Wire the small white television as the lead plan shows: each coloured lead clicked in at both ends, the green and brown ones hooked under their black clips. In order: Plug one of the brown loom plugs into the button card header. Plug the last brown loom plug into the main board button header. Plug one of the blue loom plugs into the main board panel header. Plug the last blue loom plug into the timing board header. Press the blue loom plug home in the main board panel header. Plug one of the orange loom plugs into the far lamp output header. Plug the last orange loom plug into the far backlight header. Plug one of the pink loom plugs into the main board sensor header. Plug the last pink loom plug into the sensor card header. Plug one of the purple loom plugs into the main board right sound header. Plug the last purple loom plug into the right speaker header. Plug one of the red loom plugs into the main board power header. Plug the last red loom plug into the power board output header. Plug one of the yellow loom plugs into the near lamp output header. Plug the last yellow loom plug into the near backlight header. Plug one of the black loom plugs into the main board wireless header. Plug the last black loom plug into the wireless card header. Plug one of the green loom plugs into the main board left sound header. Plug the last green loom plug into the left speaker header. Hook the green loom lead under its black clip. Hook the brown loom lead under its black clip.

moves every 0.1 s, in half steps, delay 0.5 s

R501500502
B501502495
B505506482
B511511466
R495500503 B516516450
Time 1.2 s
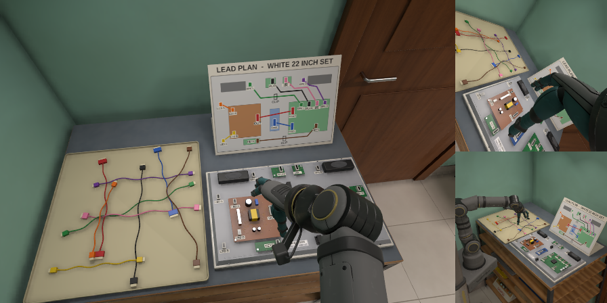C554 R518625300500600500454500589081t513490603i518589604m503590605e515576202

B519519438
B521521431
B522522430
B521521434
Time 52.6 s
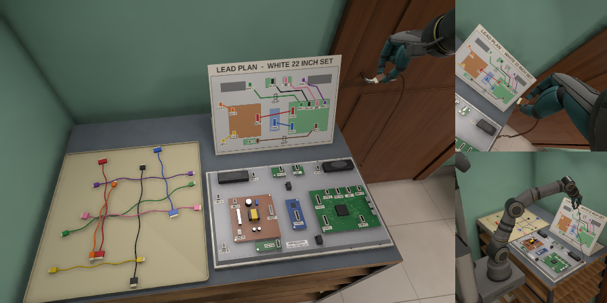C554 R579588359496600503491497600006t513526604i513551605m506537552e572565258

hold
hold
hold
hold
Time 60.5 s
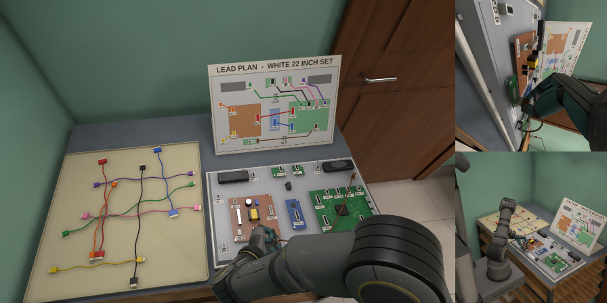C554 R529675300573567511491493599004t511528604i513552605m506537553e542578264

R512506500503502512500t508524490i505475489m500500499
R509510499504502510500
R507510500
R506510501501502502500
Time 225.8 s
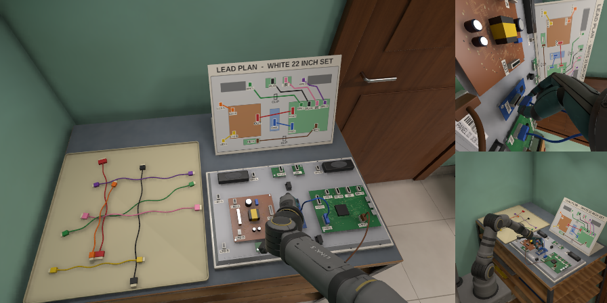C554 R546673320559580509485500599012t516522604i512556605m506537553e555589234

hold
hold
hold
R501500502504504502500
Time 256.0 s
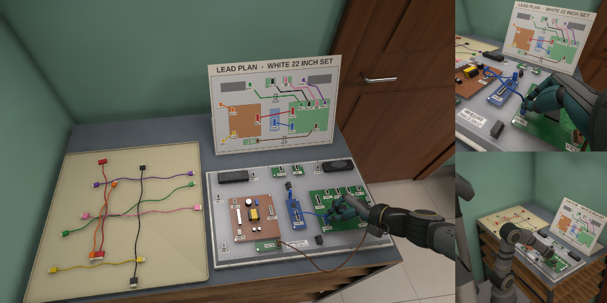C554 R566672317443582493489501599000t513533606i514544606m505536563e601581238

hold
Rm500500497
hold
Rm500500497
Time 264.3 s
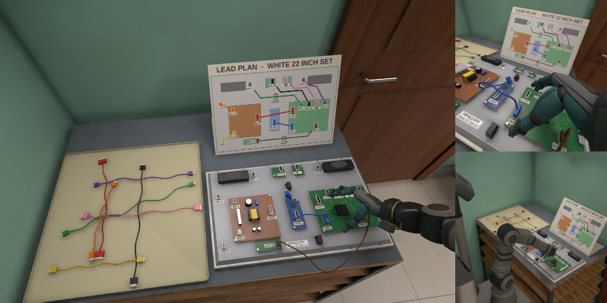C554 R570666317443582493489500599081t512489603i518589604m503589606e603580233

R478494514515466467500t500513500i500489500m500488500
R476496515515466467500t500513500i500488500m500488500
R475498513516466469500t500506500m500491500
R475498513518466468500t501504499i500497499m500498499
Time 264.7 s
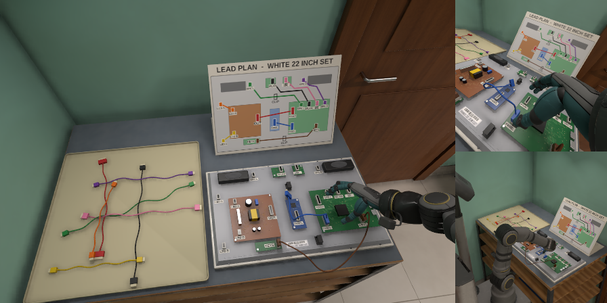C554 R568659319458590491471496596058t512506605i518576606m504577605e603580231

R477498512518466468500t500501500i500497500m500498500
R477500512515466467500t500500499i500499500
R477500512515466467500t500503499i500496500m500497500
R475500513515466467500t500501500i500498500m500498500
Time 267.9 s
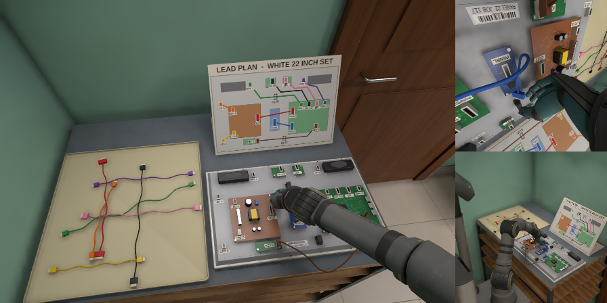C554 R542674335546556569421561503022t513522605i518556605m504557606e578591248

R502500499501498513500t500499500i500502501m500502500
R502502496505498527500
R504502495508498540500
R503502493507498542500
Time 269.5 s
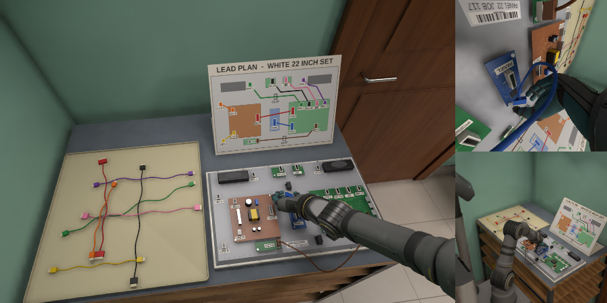C554 R542677334524562574405531504025t512521605i518558606m504558606e587588248

Rt500506500i500493500m500494500
hold
Rt500506500i500493500m500494500
Rt500506499i500492499m500494499
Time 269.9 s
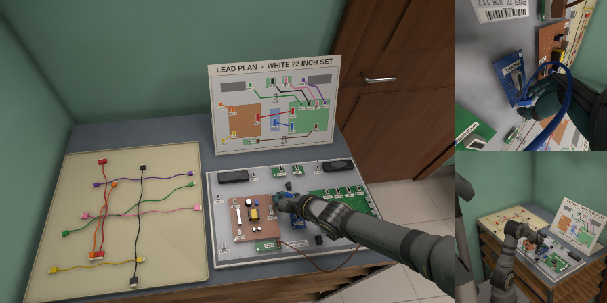C554 R543679335524562574405531504025t512521605i518558606m504558606e586588250

Ri500493499m500494499
Rt500503500i500493500m500496500
Rt500499500m500500499
Rt501504499i500498499m500499499
Rt501509497i500496497m500497498
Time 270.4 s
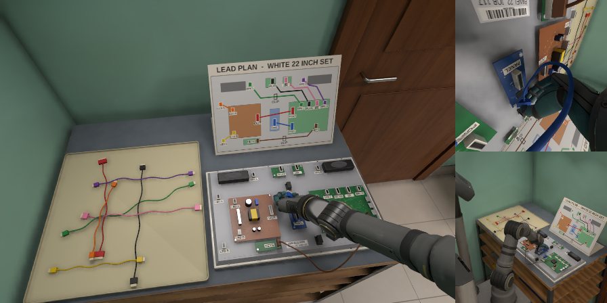C554 R543679335524563574405531504014t513526605i518552606m504553606e586588250

Rt501508498i500499498m500498500
Rt501508497i500498498m500498499
Rt501508498i500497499
Rt501507498m500497499
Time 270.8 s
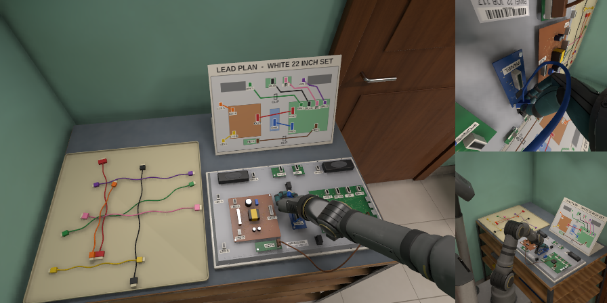C554 R543679335524562574405531504008t512527605i518546607m504550606e586588250

hold
Rt501508498i499495498
Rt501509497
Rt501510497i499494498m500496499
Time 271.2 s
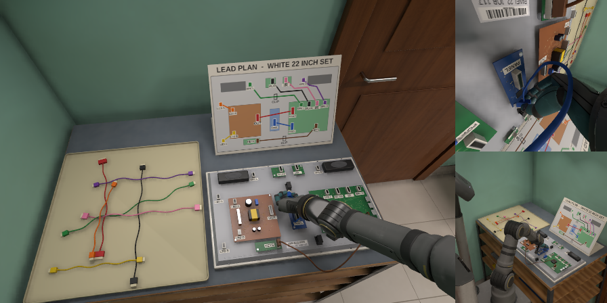C554 R543679335524562574405531504007t513529604i518546605m503550605e586588250

Rt501507498i500497499m500497499
hold
hold
R501488502490502504500
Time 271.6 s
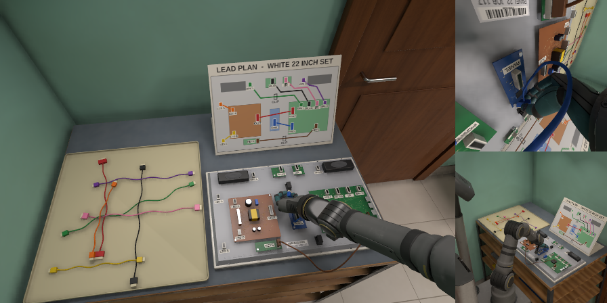C554 R543679335524562574405531504006t513529604i518546605m503550605e586588250

R500478504480504505500
R503468505470508509500
R505468504464508510500
R504472500458508512500e557512535
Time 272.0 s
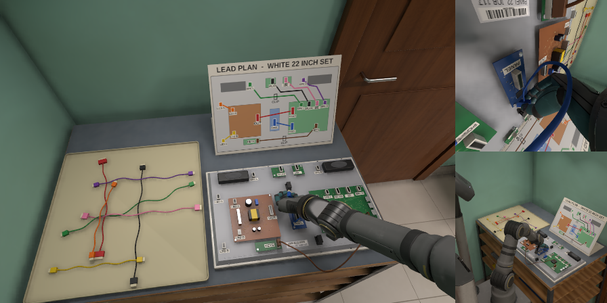C554 R543679335524562574405531504006t512529604i518546605m503549605e586588250

R503478498456508513500t500508498i499495498e544518534
R502480496455508514500t500509497i499494498
R502482496455508514500t500507498i500496498
R504482495453508515500t500508498i500495498
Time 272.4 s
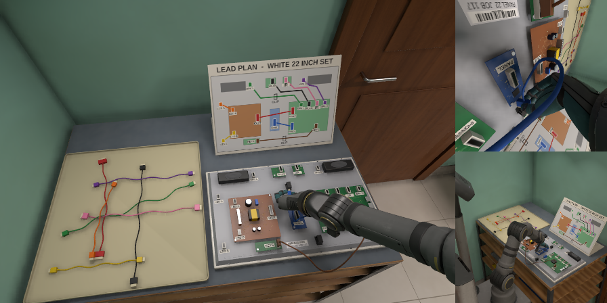C554 R543676335524571566404529503006t513529604i518546605m503549605e596589254

R504484495452510513500t500506498i500496498
R504484495453508512500t500508498
R504484495453508512500t500507498
R506488494453508512500
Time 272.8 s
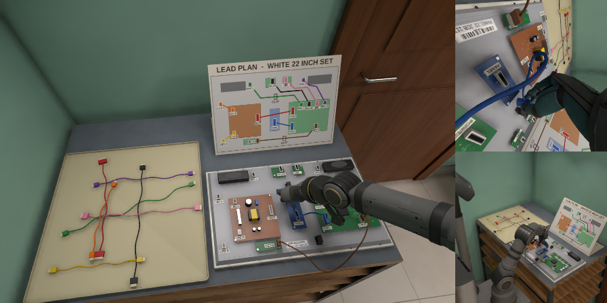C554 R543673334522585549403524502006t513529604i517546605m503549605e601591258

R506492491453510512500t500506498
R507496489453510512500
R508498486453510512500
R509500485455510514500
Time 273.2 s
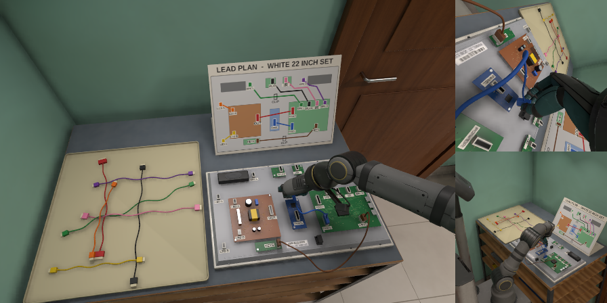C554 R544671332516597520401516502006t513529604i518546605m503549605e605596265

R509500485455510514500
R509502485453508512500
R508500486453508512500
R507502484453508512500
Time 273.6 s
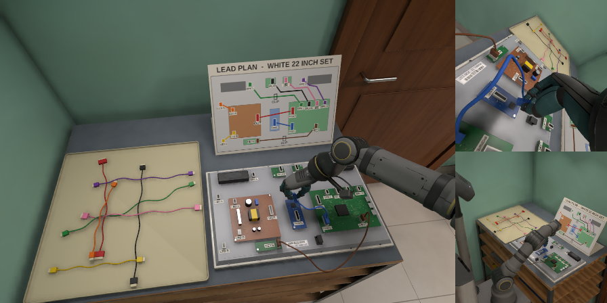C554 R544669330510599497401510503006t513529604i518546605m503549605e606601269

R507502484455510511500
R508506486458508512500
R507512489461508510500
R506518494470506509500
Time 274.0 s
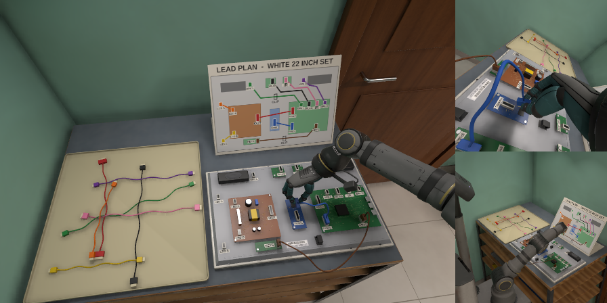C554 R545669327501596471400503507006t513529604i518546605m503549605e607607274

R503524498477504505500
R502518499486502504500
hold
hold
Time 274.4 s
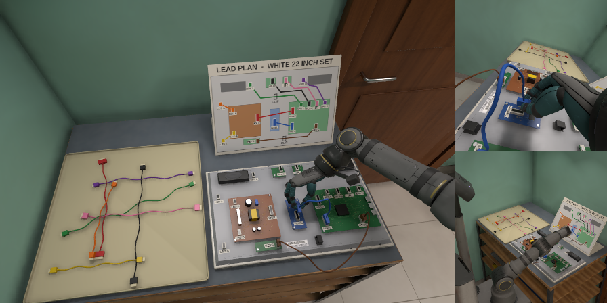C554 R546670323492583445401498513006t513529604i518546605m503549605e608616279

Rt499507498i500496499
hold
hold
hold
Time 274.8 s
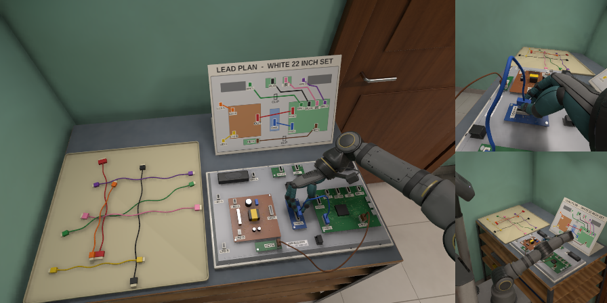C554 R546673322487575435401497515006t513529604i518546605m503549605e608621282

hold
hold
R500504500503492498500
R500506500505486497500
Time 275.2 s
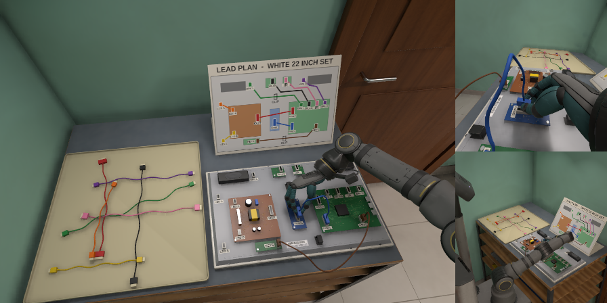C554 R546673322487575435401496515006t513529604i518546605m503549605e608621282

R500506500505486497500
R499504498
R502504499
R502504499
R500506500
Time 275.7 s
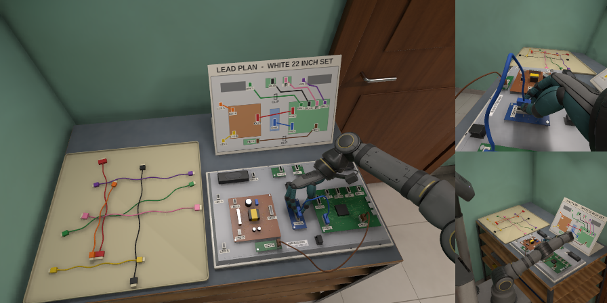C554 R546673322489575435401497513006t512529604i518546605m503549605e608621282

R500506500
hold
hold
Rt499508497i499495498m501497498
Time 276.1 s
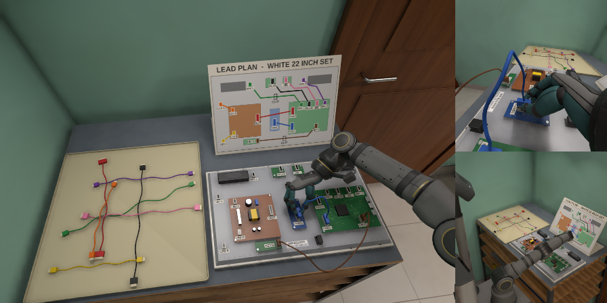C554 R546674322493577436400498508006t512529604i518546605m503549605e606623282

Rt499509497
Ri499494498m501496498
Rm500497499
Rt500509497
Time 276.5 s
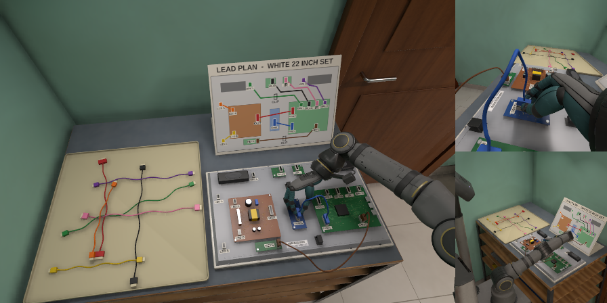C554 R546675322493577436400498508006t512529604i518546605m503549605e606623283

hold
hold
hold
R501500497510500501500
R502500496518500503500
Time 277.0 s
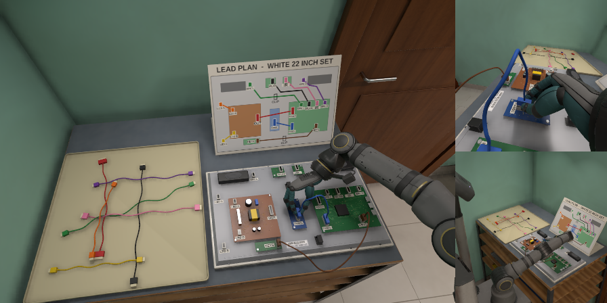C554 R546675322493577436400498508005t512529604i517546605m504548605e606623283

R502500496518500503500
R502500496
hold
hold
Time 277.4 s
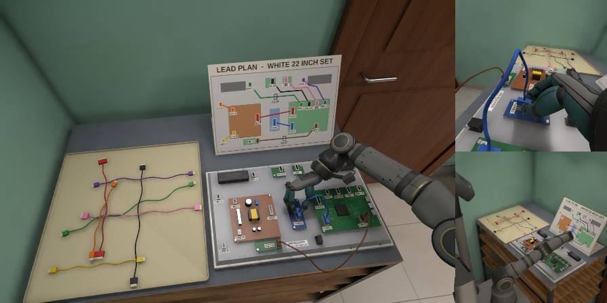C554 R546675322493577436400498508005t512530604i517546605m504549605e606623283

hold
Rt500507498i500496498
Rt500502500i500498500m500499500
Rt500499500i500501500m500501500
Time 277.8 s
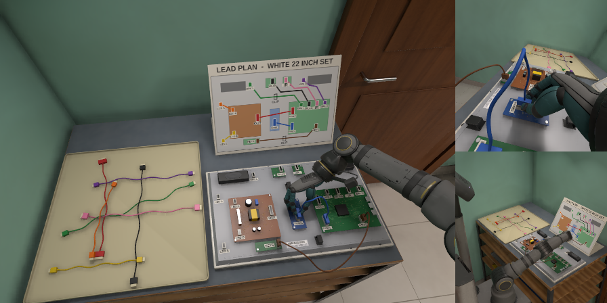C554 R546675322492582443400496508005t512530604i517546605m504549605e608619281

Rt500499500i500501500m500502500
Rt500498500i500502500m500502500
Ri500502500m500502500
hold
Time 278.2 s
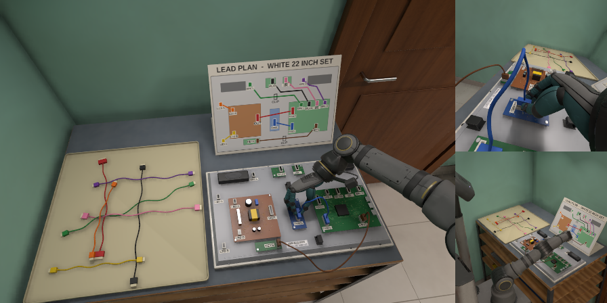C554 R546675322492582443400496508006t513529604i517547605m504549605e608618281

hold
Rt500501500
hold
hold
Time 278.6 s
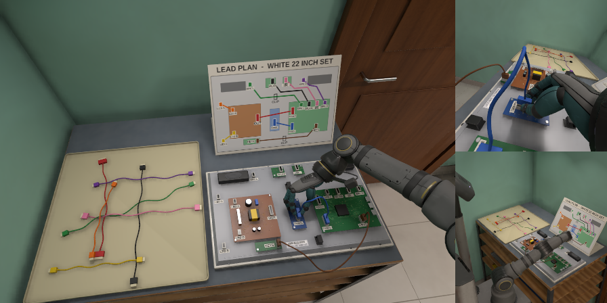C554 R546675322492582443400496508010t512527604i517549606m504551605e608619281

hold
hold
hold
R499496498508500498500
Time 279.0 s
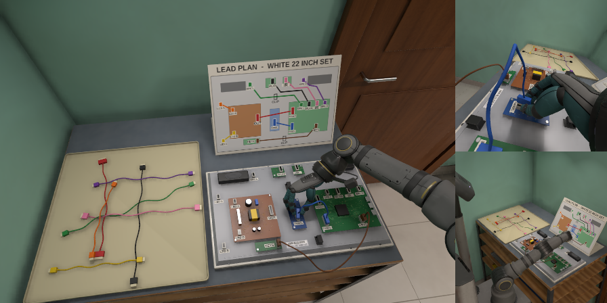C554 R546675322492582443400496508011t512527604i517550605m504551605e608618281

R500494496514500496500
R499492494520502495500
R500492493523502495500
R500492493525502494500
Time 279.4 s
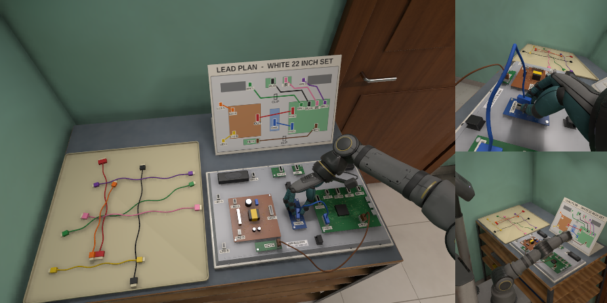C554 R546675322492582443400496508010t513528604i517550605m504551605e608618281

R500494493525500494500
R498494492523500495500
R499494494520500495500
R500494496516500495500
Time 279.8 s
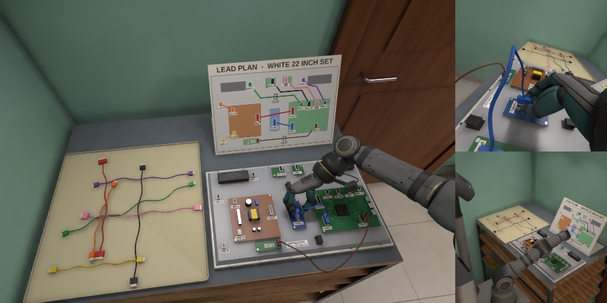C554 R546675321494586449400497508010t512528604i517550605m504551605e609615279

Rt500499500i500501500
R502498499i500503500
Rm500501500
Rt500499500
